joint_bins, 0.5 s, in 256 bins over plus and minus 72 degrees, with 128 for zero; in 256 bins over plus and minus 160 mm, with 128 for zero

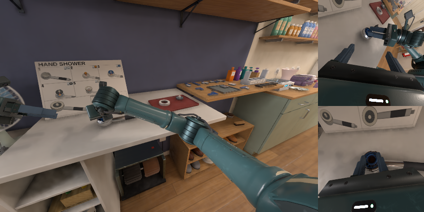R joints 77 6 -63 88 -146 83 50, 596 66 51, 74 25 -63, 32 -95 0, 31. L joints 66 45 -30 79 -68 87 -14, 546 213 112, 18 -86 -48, -78 -42 47, 92. Torso joints 246. Base. Head -20 26. Camera 116 -31 304, 84 -31 -45, -34 -94 0

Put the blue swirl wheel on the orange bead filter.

128 128 128 128 128 128 128 107 128 128 128 128 128 128 128 213 128 128 128 128 128 128
